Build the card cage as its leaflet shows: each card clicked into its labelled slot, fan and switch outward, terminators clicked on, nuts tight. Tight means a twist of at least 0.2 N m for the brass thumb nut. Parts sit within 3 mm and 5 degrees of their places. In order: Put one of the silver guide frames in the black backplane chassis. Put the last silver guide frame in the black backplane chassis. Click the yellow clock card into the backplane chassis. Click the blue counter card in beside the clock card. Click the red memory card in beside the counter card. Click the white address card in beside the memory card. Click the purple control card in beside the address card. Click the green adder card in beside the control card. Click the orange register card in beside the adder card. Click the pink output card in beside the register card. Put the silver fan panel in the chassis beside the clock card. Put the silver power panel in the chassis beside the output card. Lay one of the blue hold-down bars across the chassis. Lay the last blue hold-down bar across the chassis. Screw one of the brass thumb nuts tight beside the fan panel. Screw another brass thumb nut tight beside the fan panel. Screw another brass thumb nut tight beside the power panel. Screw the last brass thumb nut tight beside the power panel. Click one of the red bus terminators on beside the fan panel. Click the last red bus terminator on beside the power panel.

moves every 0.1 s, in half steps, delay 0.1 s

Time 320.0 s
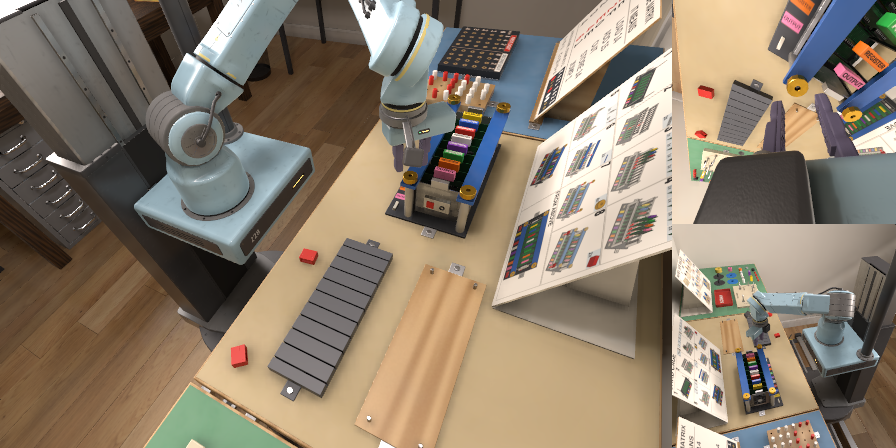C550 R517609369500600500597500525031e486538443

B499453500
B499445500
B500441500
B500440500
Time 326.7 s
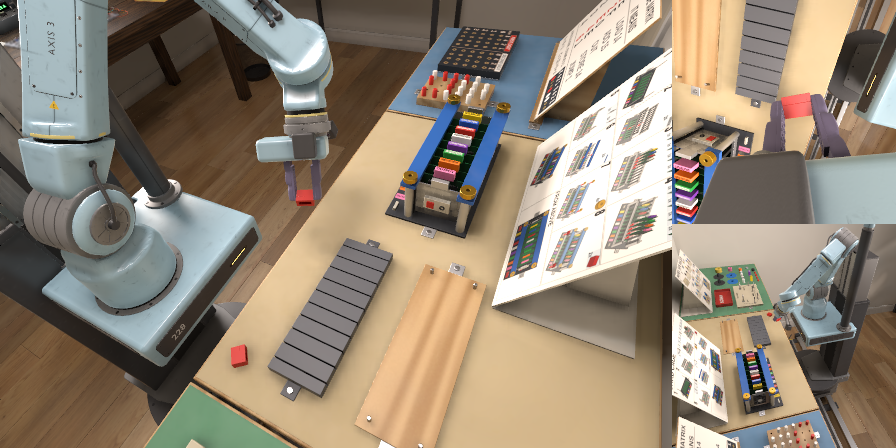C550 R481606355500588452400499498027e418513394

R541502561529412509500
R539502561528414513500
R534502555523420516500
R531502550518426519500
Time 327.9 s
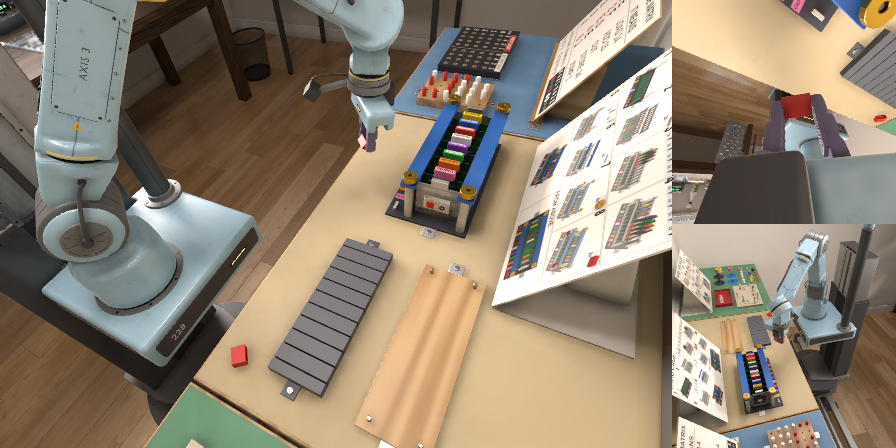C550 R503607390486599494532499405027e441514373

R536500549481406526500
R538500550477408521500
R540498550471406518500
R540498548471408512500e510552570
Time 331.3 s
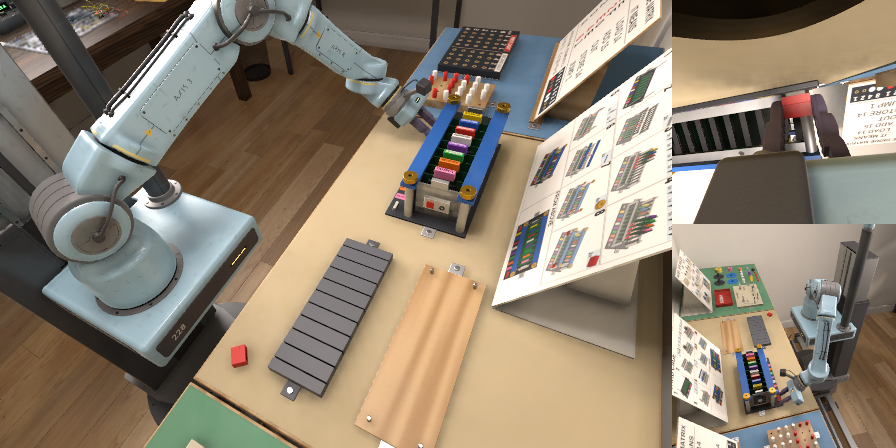C550 R542636425570559460549500587027e456553410

hold
R500510500
R498520500
R498526500
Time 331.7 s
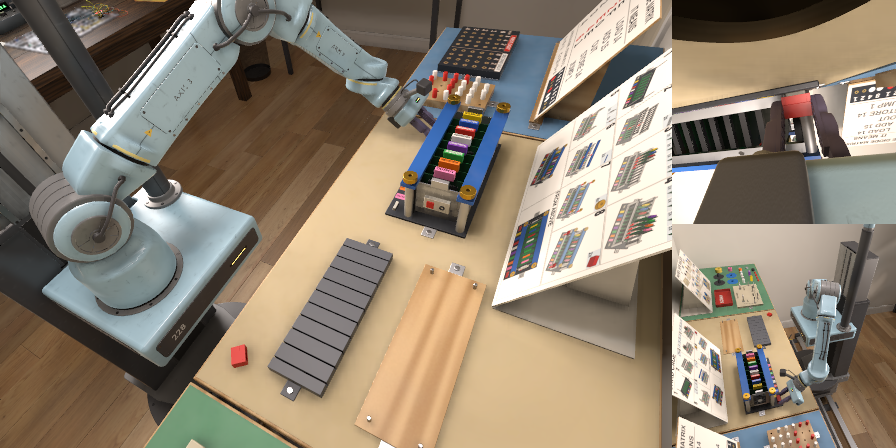C550 R542637425570559461549500587027e456554410

R500534498
R500536498
hold
hold
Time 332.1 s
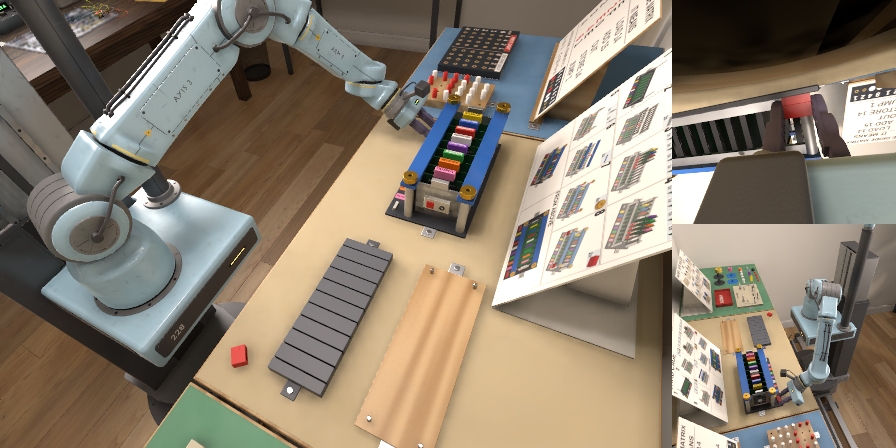C550 R542637425572557460549499587027e456555411

R499526498
R499516498
R500506498
R500498498
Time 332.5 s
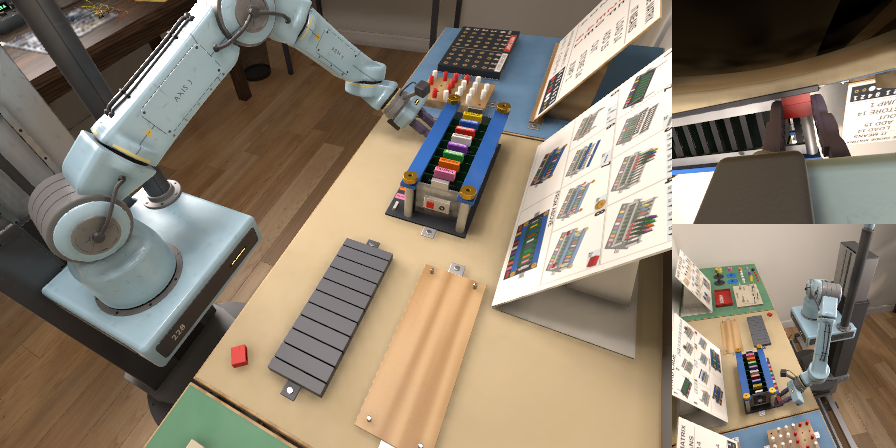C550 R542637425572558460549499587027e456554411

R500496498
hold
hold
R499496498500500502510
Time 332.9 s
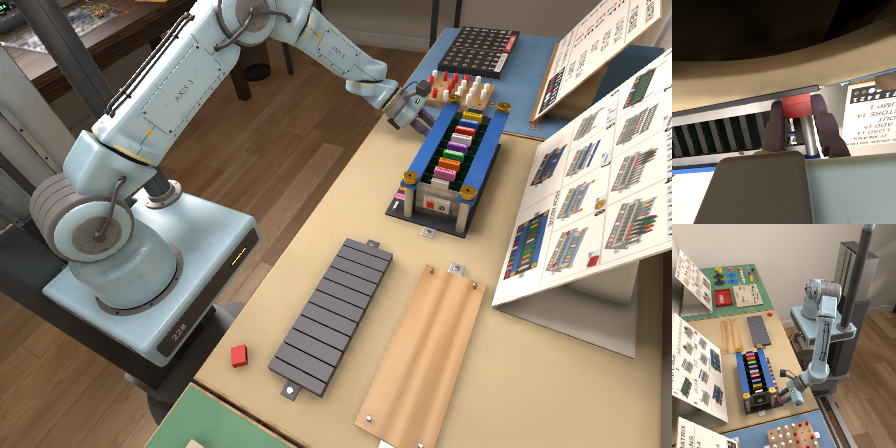C550 R542637425571559461549500587027e456554410

R499496498500500502509
hold
R500502502
R495498503
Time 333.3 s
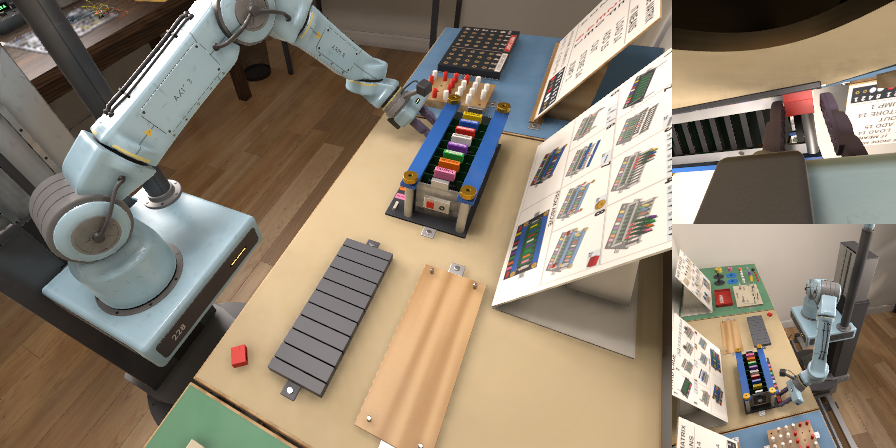C550 R542637425570559460549500587036e456553410

R487492503
R480480506
R477468509
R481452510
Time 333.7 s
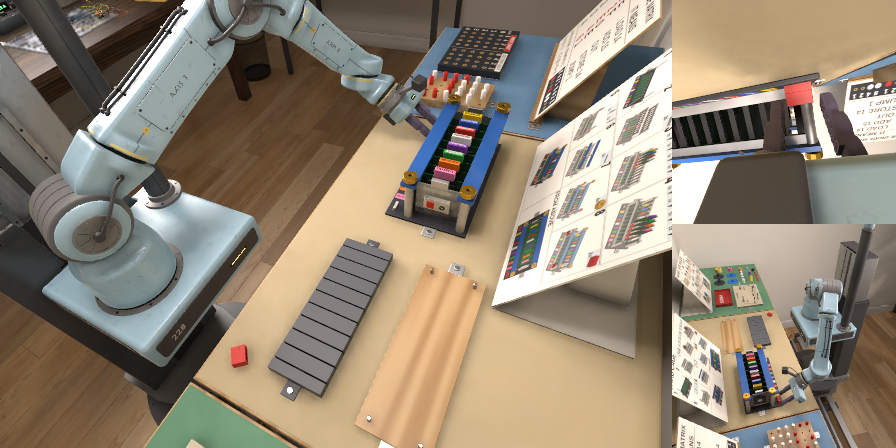C550 R539633426570559461549500587036e454551410

R490432506
R492430490500506500500
R482442471501514502500
R466464451504528507500
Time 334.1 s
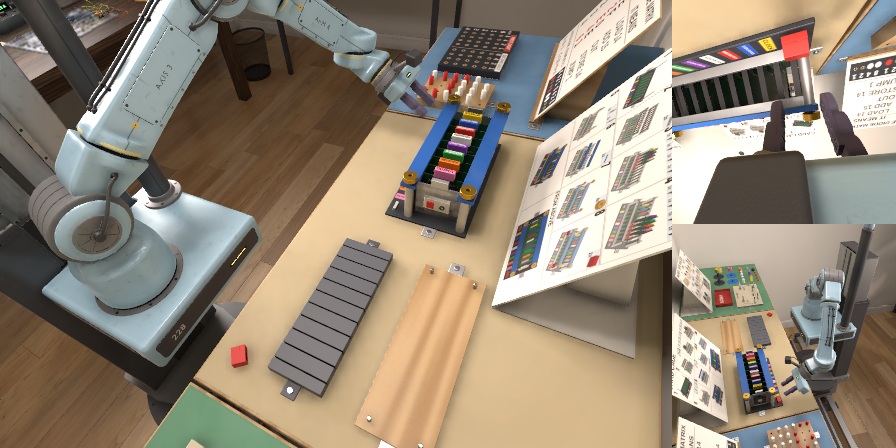C550 R536620425569559459552500586036e450542407

R449488427506540508500
R439504412508548510500
R432508404510554511500
R430510403510554509500
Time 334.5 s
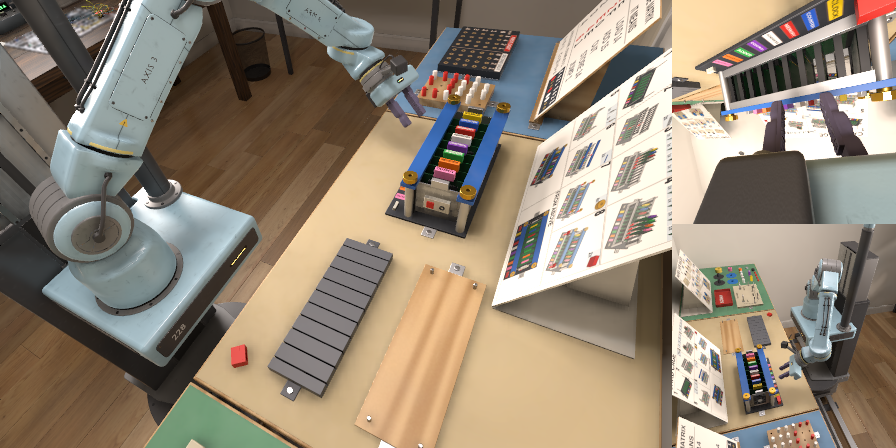C550 R524617409549566444575500566036e447534401

R430510405511554507500
R430508405513554507500
R431510408513554505500
R430510405513556505500
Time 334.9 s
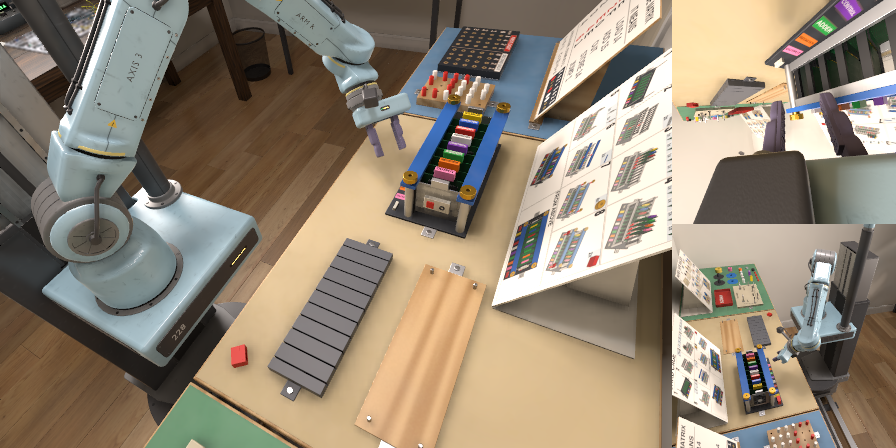C550 R509619389521574436595500531036e447527392

R433508410514554503500
R431508408514554501500
R431510410515554499500
R433510410513554499500
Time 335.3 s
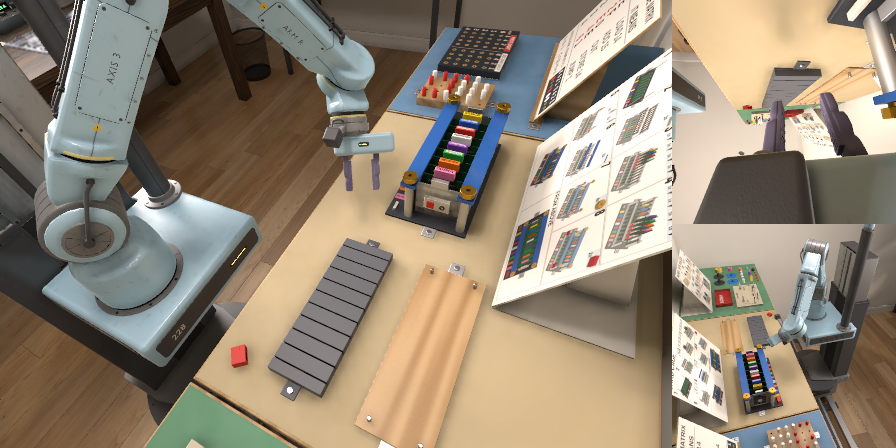C550 R491622366492582443599500486036e446519377

R434508413513552497500
R434506413514552495500
R434506413514554495500
R434508413512554493500
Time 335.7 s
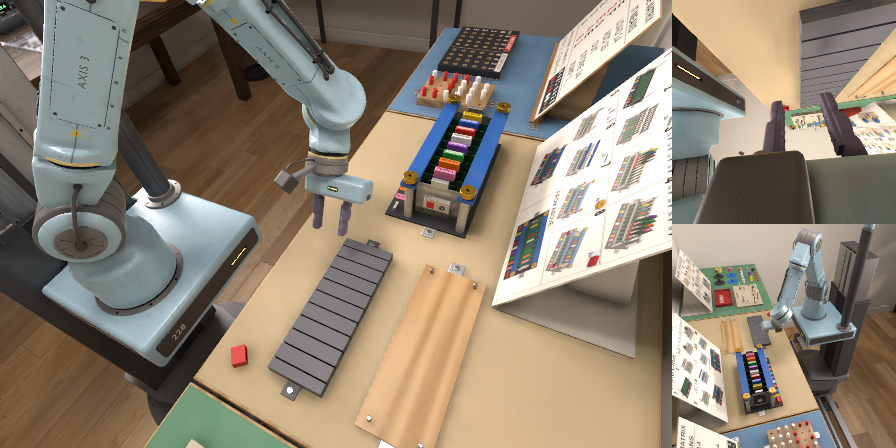C550 R477623347474587458585500448036e443513363

R434508413510554492500
R436508413511552490500
R438508414509552490500
R438506414507552489500
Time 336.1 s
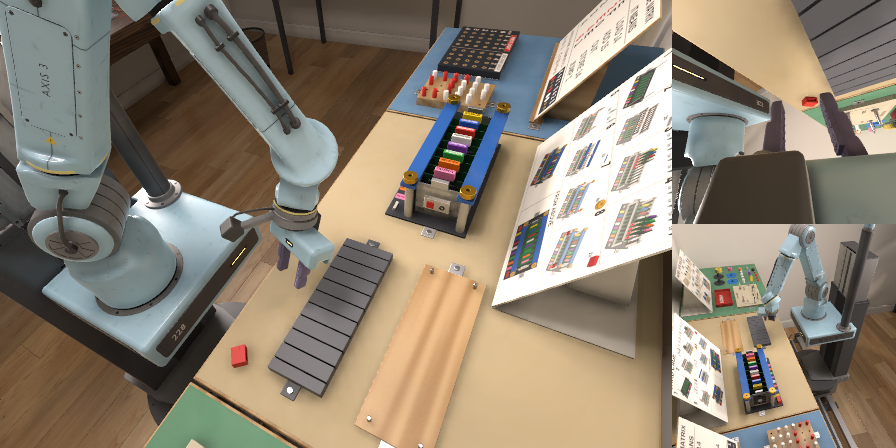C550 R464625330468591475562500421036e439509353

R440506416507552489500
R446512424505546489500
R455520438502536490500
R470526462501522494500
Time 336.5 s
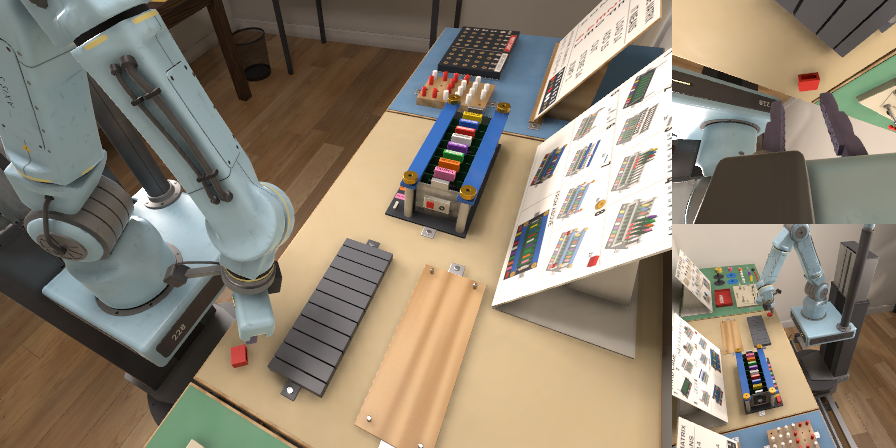C550 R450628312470595492527500404036e435507338

R484530480500512498500
R494524492
hold
R500502500
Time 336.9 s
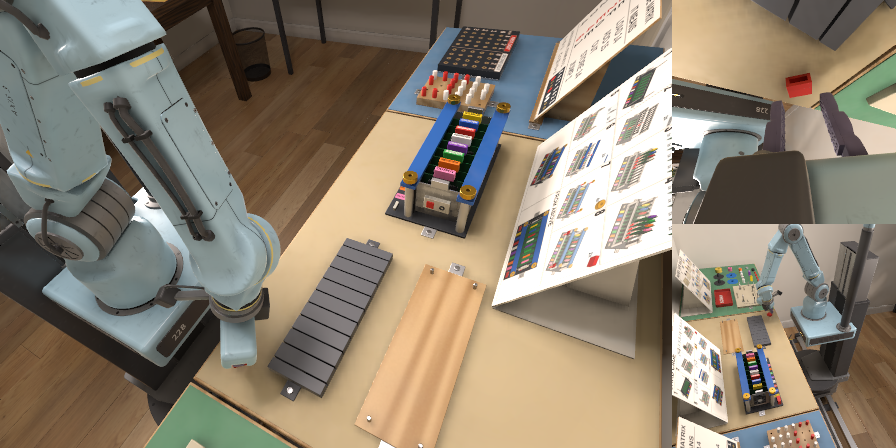C550 R448633309471595494521500402036e439510335

hold
hold
hold
R500508498500500498500e510504502
R500516498
